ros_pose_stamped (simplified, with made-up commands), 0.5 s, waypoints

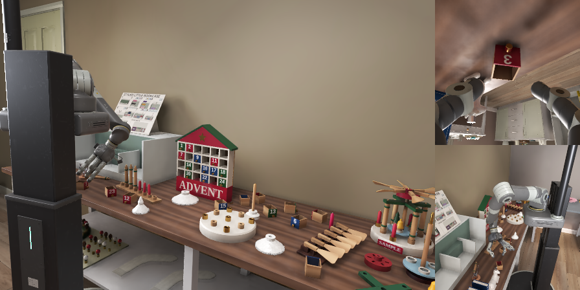R 340 184 95, -25 52 -81, -91 -42 1, 59, tips 0 -42 175, 30 123 158, 0 40 178, -30 124 157. Base. Camera -847 -867 517, 95 28 -16, 29 -96 5
pose: {position: {x: 0.3403, y: 0.1842, z: 0.0953}, orientation: {x: -0.803, y: 0.513, z: 0.259, w: 0.160}}
gripper: {position: 0.0589}
thumb: {thumb_x: 0.0000, thumb_y: -0.0421, thumb_z: 0.1753}
index: {index_x: 0.0303, index_y: 0.1233, index_z: 0.1583}
middle: {middle_x: 0.0000, middle_y: 0.0401, middle_z: 0.1784}
ring: {ring_x: -0.0303, ring_y: 0.1245, ring_z: 0.1567}
base: {forward: 0.0000, left: 0.0000, turn_left: 0.000}

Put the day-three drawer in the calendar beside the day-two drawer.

pose: {position: {x: 0.3356, y: 0.1955, z: 0.0705}, orientation: {x: -0.806, y: 0.509, z: 0.255, w: 0.160}}
gripper: {position: 0.0564}
thumb: {thumb_x: 0.0000, thumb_y: -0.0407, thumb_z: 0.1753}
index: {index_x: 0.0303, index_y: 0.1245, index_z: 0.1575}
middle: {middle_x: 0.0000, middle_y: 0.0366, middle_z: 0.1779}
ring: {ring_x: -0.0303, ring_y: 0.1240, ring_z: 0.1572}
